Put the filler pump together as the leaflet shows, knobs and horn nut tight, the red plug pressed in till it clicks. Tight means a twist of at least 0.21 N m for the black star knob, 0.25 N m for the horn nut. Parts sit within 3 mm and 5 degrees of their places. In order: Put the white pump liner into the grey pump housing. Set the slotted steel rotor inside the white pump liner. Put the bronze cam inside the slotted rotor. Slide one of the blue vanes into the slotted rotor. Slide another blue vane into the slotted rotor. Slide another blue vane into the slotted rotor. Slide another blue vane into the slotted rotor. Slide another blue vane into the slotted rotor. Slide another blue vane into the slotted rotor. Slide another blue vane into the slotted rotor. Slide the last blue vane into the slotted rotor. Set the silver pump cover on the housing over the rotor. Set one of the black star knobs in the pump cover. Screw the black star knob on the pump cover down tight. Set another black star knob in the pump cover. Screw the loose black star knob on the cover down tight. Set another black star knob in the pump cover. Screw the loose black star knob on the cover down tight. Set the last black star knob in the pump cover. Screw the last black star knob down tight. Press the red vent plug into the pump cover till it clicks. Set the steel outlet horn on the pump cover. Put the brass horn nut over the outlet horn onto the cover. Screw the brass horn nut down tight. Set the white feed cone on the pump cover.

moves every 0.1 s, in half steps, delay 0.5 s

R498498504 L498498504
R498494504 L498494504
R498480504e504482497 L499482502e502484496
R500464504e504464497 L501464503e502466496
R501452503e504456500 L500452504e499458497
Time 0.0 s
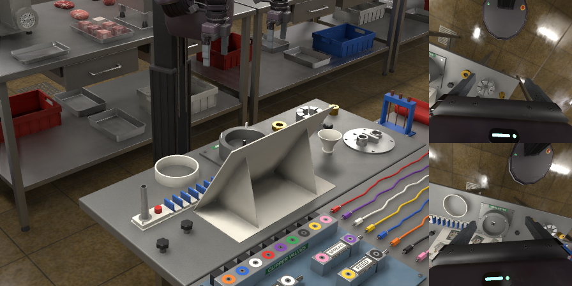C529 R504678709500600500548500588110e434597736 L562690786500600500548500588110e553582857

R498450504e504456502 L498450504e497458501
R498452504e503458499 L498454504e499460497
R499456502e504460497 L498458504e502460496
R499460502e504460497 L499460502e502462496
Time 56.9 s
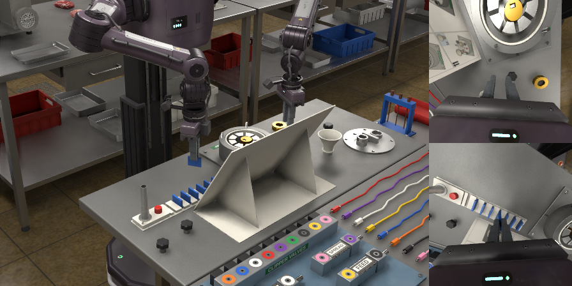C529 R491722629500600499522501597005e422623617 L569725689500600500457500590021e585626753

R559504590501448499500 L627498532500402500500
R542506564501462499500 L624500532500404500500
R522512536501478499500 L611506526500414497500
R505518512500490500500 L592520523500426497500
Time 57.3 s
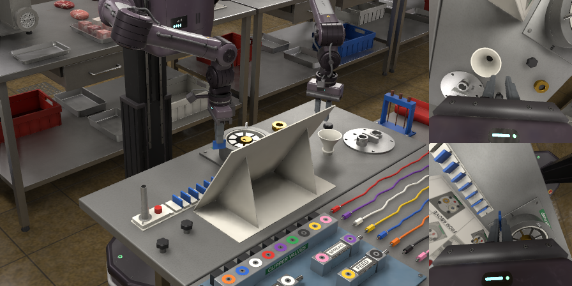C529 R510722655500600499468501595005e448622620 L598725697500600500406500535021e587628765

R497516503 L563538516501448499500
R497508500 L537552509501470499500
R497504500 L514546505500486497500
L500528503
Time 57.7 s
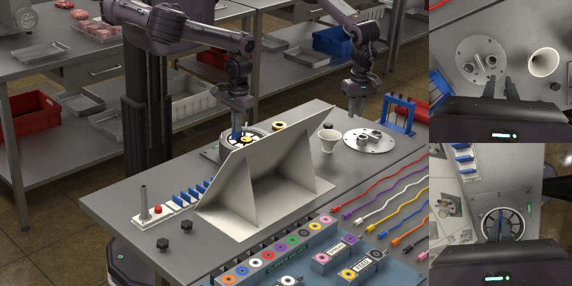C529 R522724673500600500436500577005e469622630 L627725705499600500408499462021e586630763

R496498502 L496512502
hold
L493496502
hold
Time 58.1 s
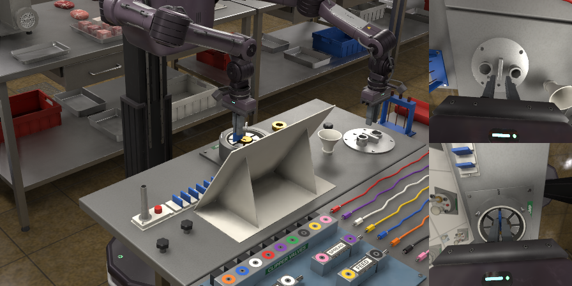C529 R523727673500600500434500575005e472624632 L640735708499600500427499432021e584638750

hold
hold
hold
L492496503
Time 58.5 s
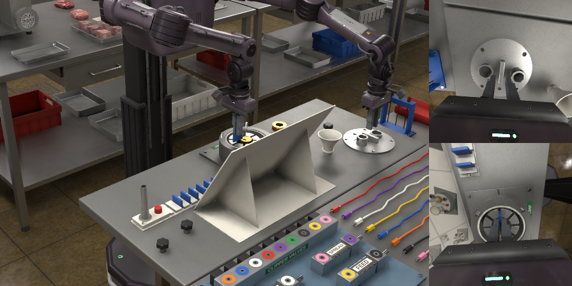C529 R523727673500600499434500575005e472625632 L640738708500600500427500431021e583641748

R494500498 L489496501
L489496501
hold
R496498502
hold
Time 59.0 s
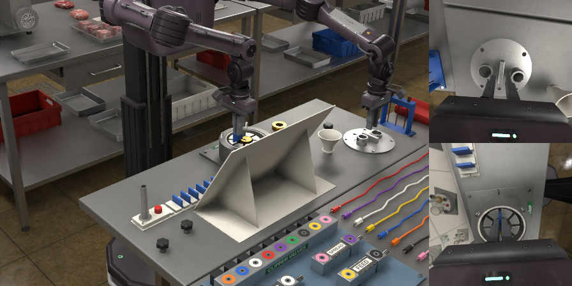C529 R523727673500600499434500575005e472625632 L640738708500600500427500432021e583640749

hold
R497502500
R499506499501498499500
R499512499
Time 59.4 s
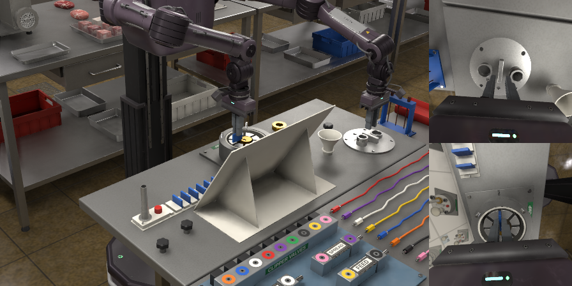C529 R522727673500600500434500575005e471625631 L640737708500600500427500431021e584640750

R497516500
R496520502
R497520500
R497520500
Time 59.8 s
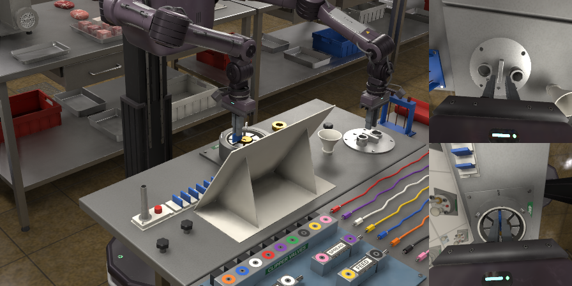C529 R522728673500600500434500575005e471625631 L640737708500600500427500432021e584640750

R497518500
hold
R497500500
hold
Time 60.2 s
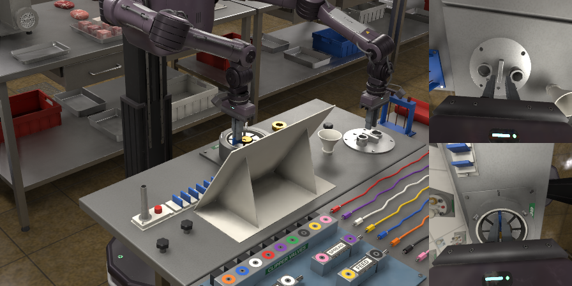C529 R522732673500600500433500575005e472627631 L640737708500600500427500432021e584640750

hold
R497500500500500500510
R497500500500500500509
hold
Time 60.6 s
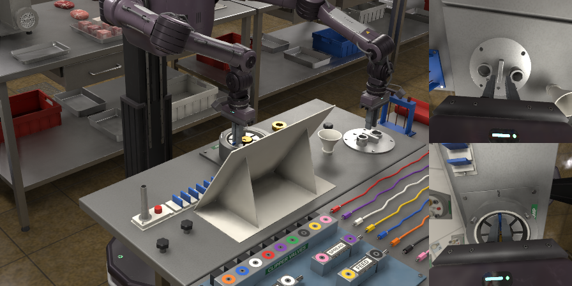C529 R522735673500600500433500575005e472629632 L640737708500600500427500432021e584640750

hold
hold
hold
R497498500
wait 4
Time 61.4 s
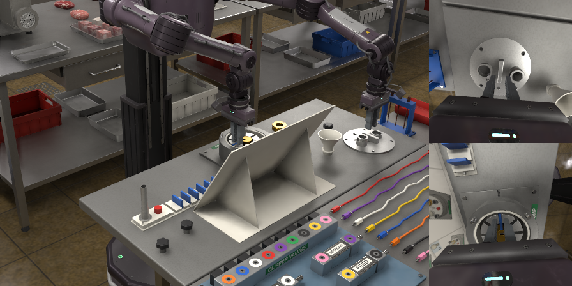C529 R522735673500600500433500575014e472629632 L640737708500600500427500432021e584640750

R497478500
R496460499500498500507e497470497
R489470488500492500500
R477490472500482500500
R458502444500462500500
R441506419500444500500
R429510397500432500500
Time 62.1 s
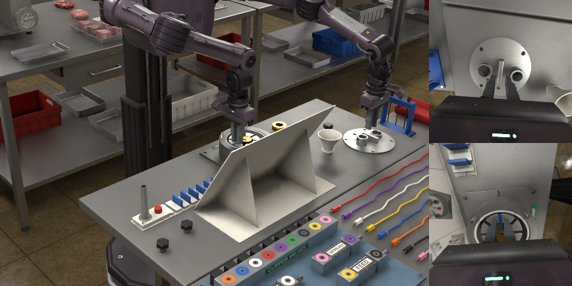C529 R522733673500600500433500575014e472628632 L640738708500600500427500432021e584640750

R419512386500422500500e415468470
R415512382499418499500e415468478
R418510382499418499500e414474483
R418510382499418501500e429478490
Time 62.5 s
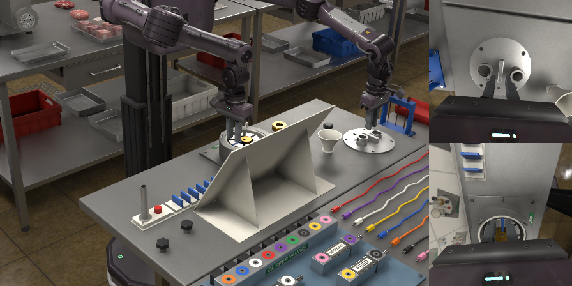C529 R518730666500600500422500563021e466623628 L640738708500600500427500432021e583640749

R418514382499418501500
R426512394500426500500e436506494
R436512409500438500500e442526494
R452512436497454500500e459530495
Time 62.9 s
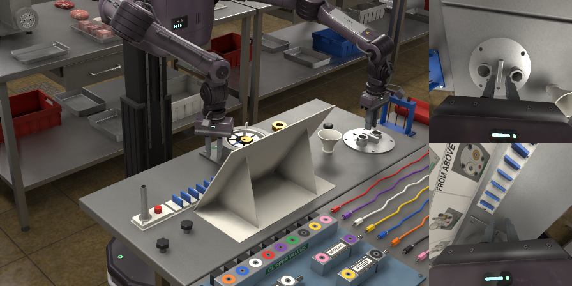C529 R501732641500600500401500511021e446616620 L640738707500600500427500432021e584640750

R471512463497472500500e479526497
R488508484500488500500e491520498
R497504497500496500500e501514499
Re504510498
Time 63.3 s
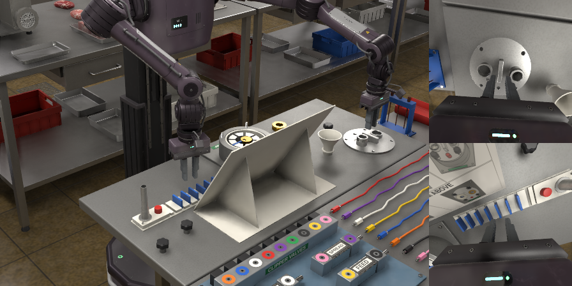C529 R484735616500600500412500453021e429614619 L640737708500600500427500432021e584640750

hold
hold
hold
hold
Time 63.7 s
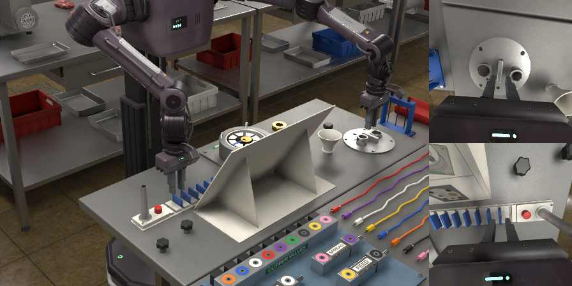C529 R477738606500600500426500433021e421619618 L639737707500600500427500432021e584640750

hold
R500498503
hold
hold
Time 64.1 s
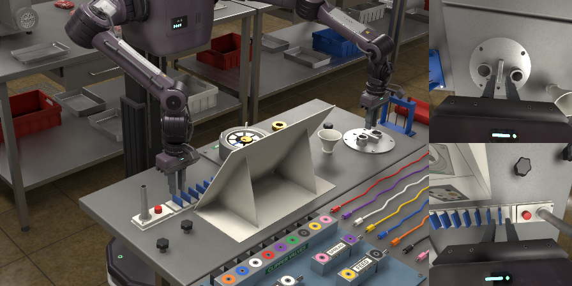C529 R477738606500600500426500433021e421620618 L639737707500600500427500432021e584640750

hold
R499512501e510516498
R499524501e505532497
R497530503e503540497
R497528500500502500500e503534497
R497516500
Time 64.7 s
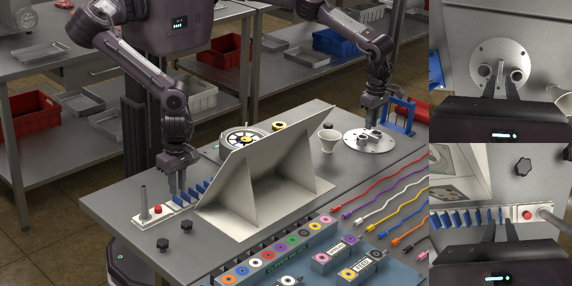C529 R477738606500600500426500433021e421620618 L640737707500600500427500432021e584640750

R499504501
hold
R497498503500500500479
hold
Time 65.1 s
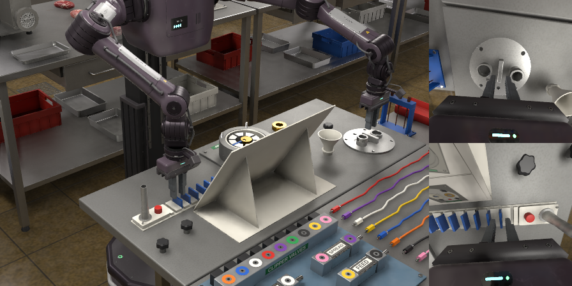C529 R477743606500600500426500433021e420625617 L640737707500600500427500432021e584640750

hold
hold
hold
hold
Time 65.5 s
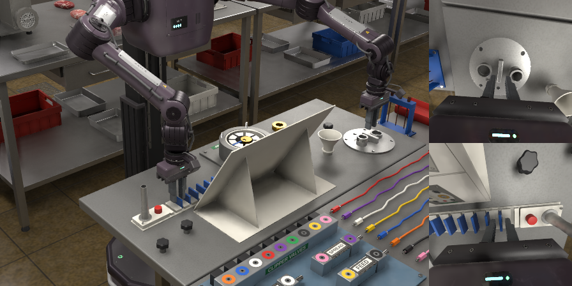C529 R477745606500600500425500434021e421627617 L640737707500600500427500432021e584640750

hold
hold
hold
hold
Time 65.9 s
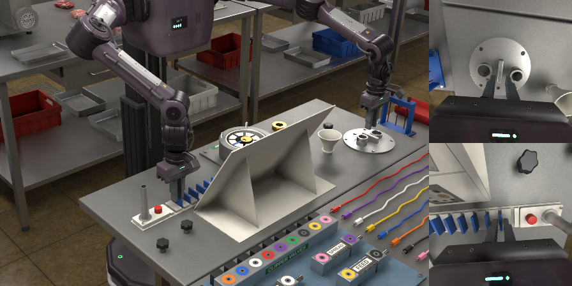C529 R477745606500600500425500434006e420627617 L640737707500600500427500432021e584640750

R499472501e489502501
R502440504e469500502
R506410514500504500500e472490505
R517394529500510500500
R540416554500518500500e523470499
R562452581501526501500e562478493
R577480600501534501500e589492493
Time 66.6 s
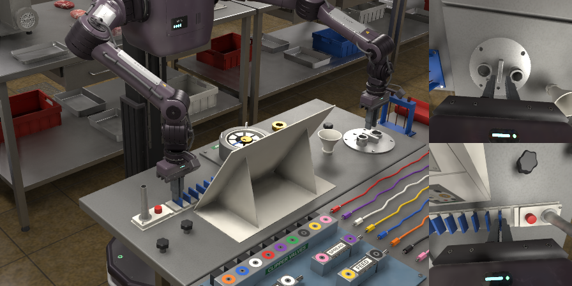C529 R478741606500600500425500434005e416627618 L640737707500600500427500432021e584640750

R589494611500540500500
R589498616500542500500
R588498618501540499500
R586500617501540499500e625514528
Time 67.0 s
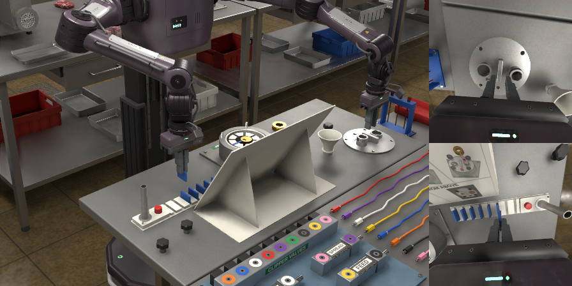C529 R482723612501600499420501440005e415623618 L639737707500600500427500432021e584640750

R586500614501540499500e629494542
R578498602500538500500e615488548
R566500585500532500500e594498551
R545504561500522497500
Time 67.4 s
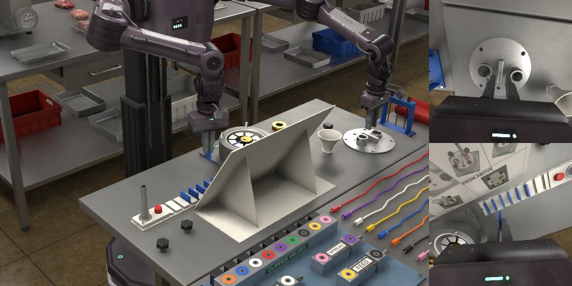C529 R501720636500600500406500465005e436623618 L640738707500600500427500432021e584640750

R523508537500514497500e538504526
R506518514e524496516
R499528501e515500510
R497524500e507508504
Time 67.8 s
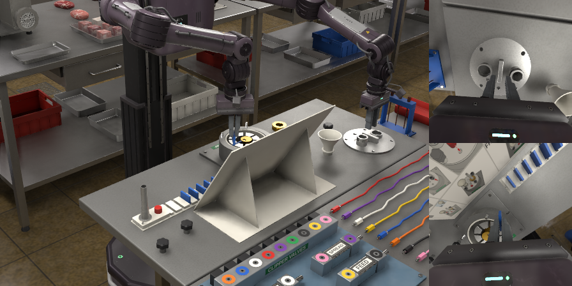C529 R521721661499600500400499494005e463623626 L640737708500600500427500432021e584640750

R497514500
R499506501500500500500
hold
hold
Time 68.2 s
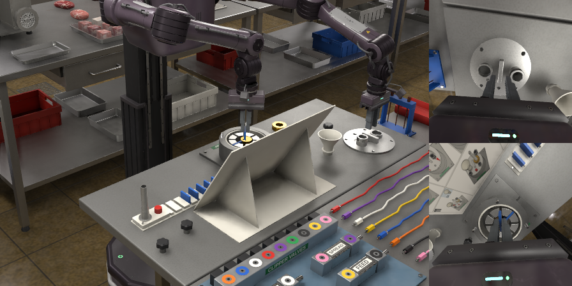C529 R528723670500600499400500506005e472623632 L640737708500600500427500431021e584640750

R496498499
hold
hold
R496498499
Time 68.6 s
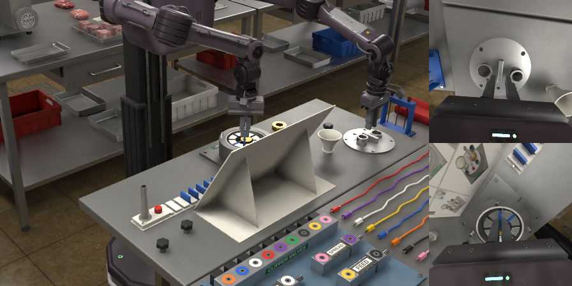C529 R528727670500600500400500506005e473625633 L640738707500600500427500432021e583640749

hold
hold
hold
R497504500
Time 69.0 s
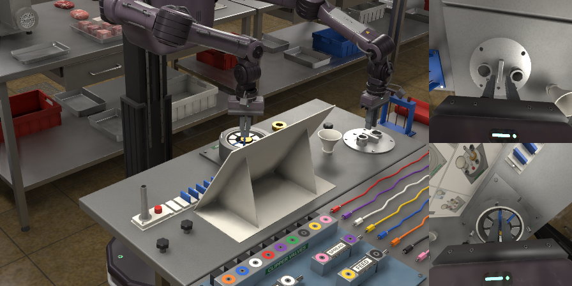C529 R528727670500600500400500506005e473625633 L640737708500600500427500432021e583640749

R497508500
R497512500
R497514500
R496518502
R496522502
R497520500
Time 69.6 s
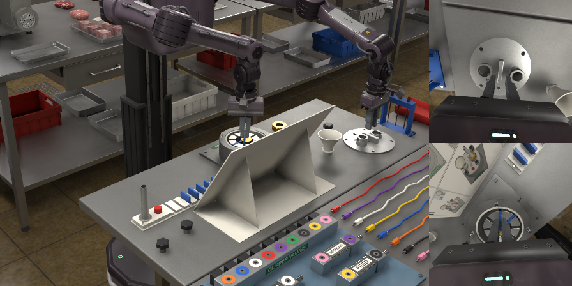C529 R528728670500600500400500506005e473625633 L640737708500600500427500432021e583640749

R497516500
R497508500
hold
hold
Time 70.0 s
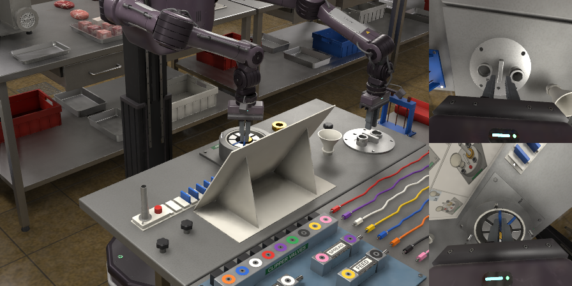C529 R528732670500600500400500506005e474627633 L640737708500600500427500432021e583640749

R497498500500500500510
R497498500500500500509
hold
hold
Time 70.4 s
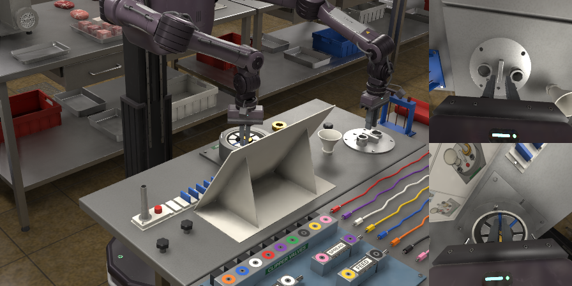C529 R528735670500600500400500506005e474629634 L640737708500600500427500432021e583640749

hold
hold
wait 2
R493472496
R488446489500496500507
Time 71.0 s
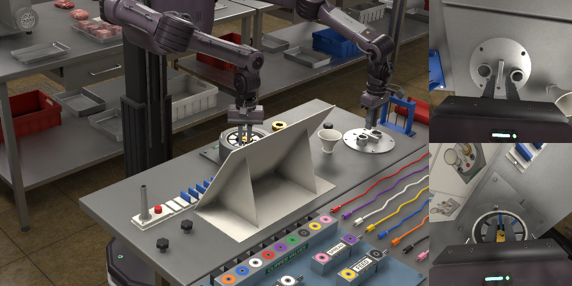C529 R528735670500600500400500506014e474629634 L640737708500600500427500432021e583640749

R474444472500488500500
R456456447500480500500
R436480419500470500500e428466460
R419504399500462500500e410476457
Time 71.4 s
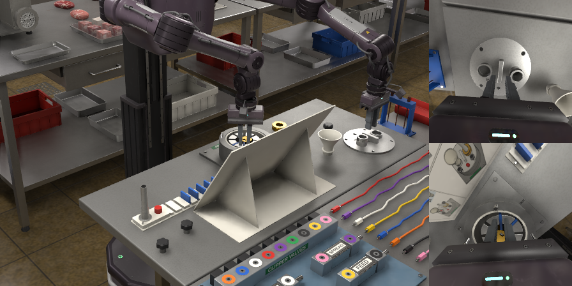C529 R528735670500600500400500506014e474629634 L640737708500600500427500432021e583640749

R411518389500456500500e403484462
R408524384500454500500e405488472
R408526384500454500500e402504478
R410528388500456500500e398530482
